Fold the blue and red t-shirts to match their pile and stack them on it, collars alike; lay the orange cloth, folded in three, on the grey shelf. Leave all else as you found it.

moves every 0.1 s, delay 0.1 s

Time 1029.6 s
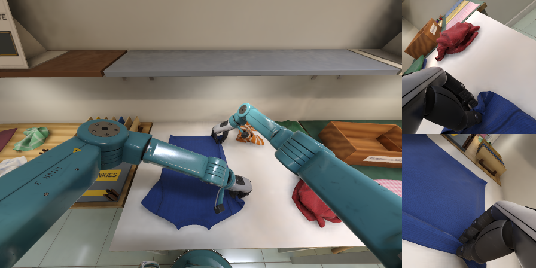C546 R524635364500600500403500525001t515537626i522553626m504554626e562569295 L534635294500600500402500482003t515463625i521444626m504447626e443560296 E499546

Ri499496499m500493499 Lt500495499i500506500m500503499
Rt501512496i499492497m500496497 Lt500496499i500507499
Rt502525491i498486494m501494496 Lt500490497m501506498
Rt504536484i497479490m501491494 Lt502477492i499513495m501510496
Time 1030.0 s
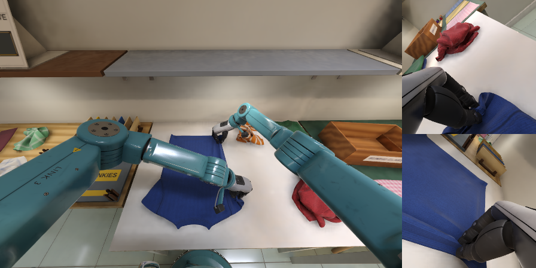C546 R524635364500600500403500525000t515536626i522550625m504551626e562569295 L534635294500600500402500482001t515464626i521448626m503448627e443560296 E499546

Rt504538482i497478489m501490494 Lt503466485i498519490m502513493
Rt505538482 Lt504462482i497522489m502514492
Lm502514492
hold
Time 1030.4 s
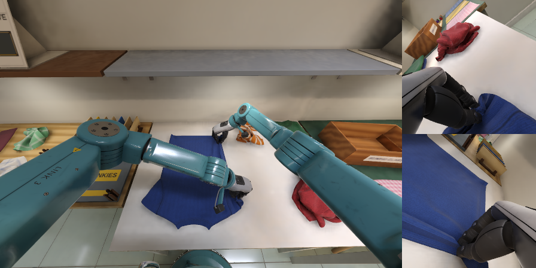C546 R524635364500600500403500525000t515537626i521550626m505550625e562569295 L534635294500600500402500482000t515463626i521448626m503450627e443560296 E499546

hold
R499500500 L499496500500500499500
R498497500 L498490500500500498500
R497494499 L495483500500500497500
R497492499 L493479500501500497500
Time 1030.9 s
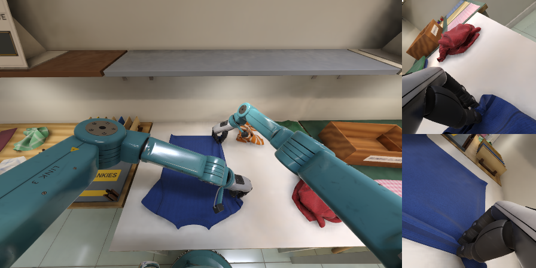C546 R523634364501600500403501525000t515537626i521550626m505549624e563569294 L533632293502600500402502482000t515463626i521448626m503450627e440558297 E499546

R496491500 L492477500501500496500
R494491500 L490478500500500496500
R494491500 L488479500500500496500
R493491500500500499500 L486480500501500496500
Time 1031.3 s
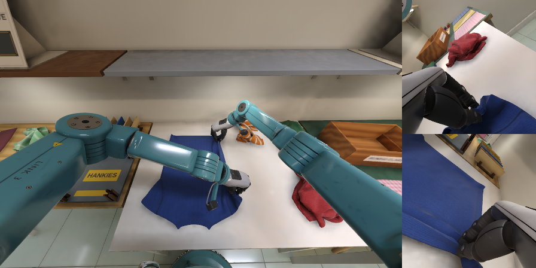C546 R521631364500600500403500525000t515537626i521550626m505549624e565569294 L529622294507600501402507482000t515462626i521447626m503450627e432555297 E499546

R493492499499501498500 L485482500501500496500e478489499
R491493499499500498500 L483483500501500495500
R490493500500500498500 L481485500501500495500
R490494500500500498500 L480487500500500495500
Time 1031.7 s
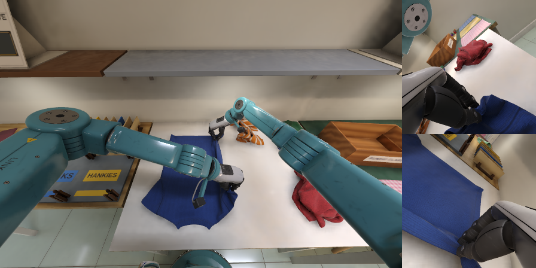C546 R518627363503600499403503525000t515537626i521550626m505549624e563567295 L522614294514599503403515482000t515462626i521447626m503450627e420551296 E499546

R489496499499500498500 L479489500500501495500
R490496499499500498500 L478491500501501495500
R491497500 L482494500501500496500
R494498500500500499500 L488496499500500497500
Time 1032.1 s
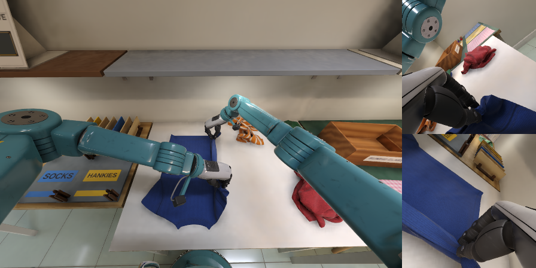C546 R514625363506600498404506526000t515537626i521550626m505549624e560565296 L514610294522598504404522483000t515462626i521447626m503450627e409550292 E499546

L494498500
R499500500
hold
hold
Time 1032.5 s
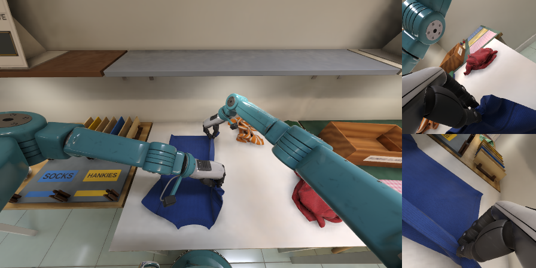C546 R512625363507600498404507526000t515537626i521550626m505549624e559565296 L511609294524597504404524483000t515462626i521447626m503450627e407550292 E499546

hold
hold
Re502495502
Re504491503
Re504490503
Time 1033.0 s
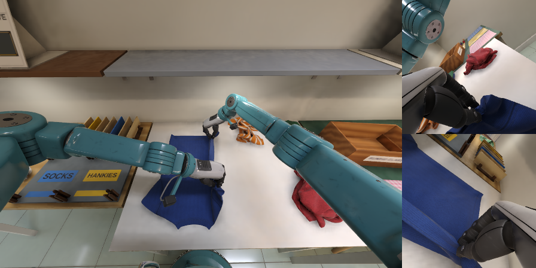C546 R512625363507600498404507526000t515537626i521550626m505549624e560563297 L511609294523597504404524483000t515462626i521447626m503450627e407550292 E499546

Re503490503
Re502490503
Re501490503
Re501490503
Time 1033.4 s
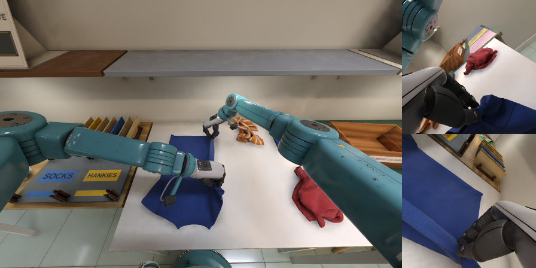C546 R512625363507600498404507526000t515538626i521550626m505549624e561559298 L511609294523597504404524483000t515462626i521447626m503450627e407550292 E499546

Re500490503
Re499490502
Re498491502
Re497491502
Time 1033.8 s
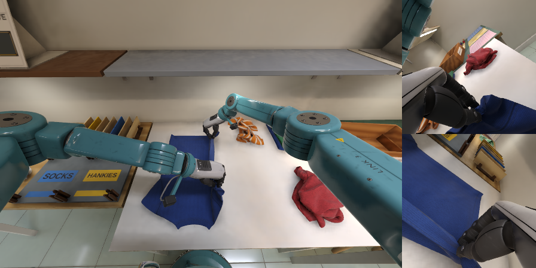C546 R512625363507600498404507526000t515538626i521550626m505549624e560555299 L511609294523597504404524483000t515462626i521447626m503450627e407550292 E499546

R499501500 L496502500501500498500
R498501500500500499500 L491504500501500496500
R497502499500500498500 L485508499501500493500
R496503500499500498500 L481512499501500491500
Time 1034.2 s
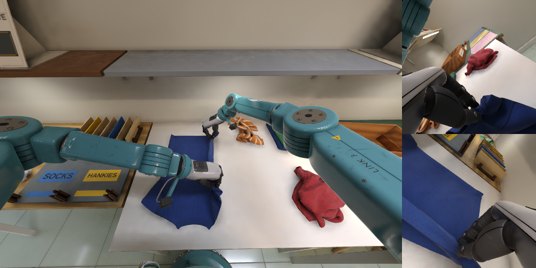C546 R512626363508600498404508526000t515538626i521550626m505549624e559554299 L508611294529596505406529483000t515462625i521447626m503450627e401553288 E499546

R496505500499500498500 L480515499501500491500
R496506499499500498500 L482516500501500492500
R498506500500500497500 L484518500502500493500
R498507500500500497500 L485520500502499493500
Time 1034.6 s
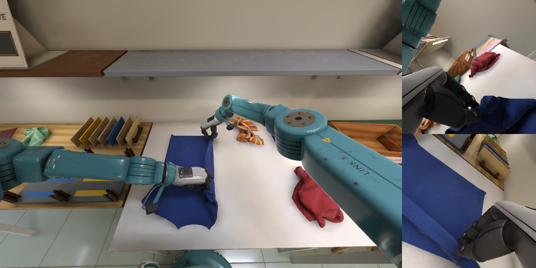C546 R511628363511599497404512526000t515538626i521550626m505549624e553556299 L501617294540591507410541484000t515462625i522447626m503450627e392560280 E499546

R498507500 L486521499501500494500
R499507500499500499500 L488521499501500495500
R500507500 L491522500500500497500
R499508499 L492522500500500497500
